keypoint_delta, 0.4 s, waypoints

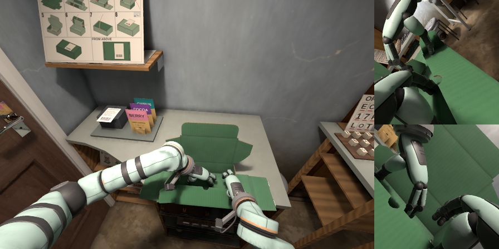R 129 521 266, -2 91 42, -4 -42 91, 47, tips 6 8 104, 17 68 105, 4 68 105. L 41 555 296, 2 99 14, -100 1 5, 75, tips 12 4 105, 18 -84 105, 4 -83 105. Base. Head 8 34. Camera 1369, -1 66 75, 100 2 0

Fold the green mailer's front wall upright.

R499513504501496510501498501t503504501i500500500m500500500 L498514501517502496488501498t514492501i501504501m500501501 B500500500
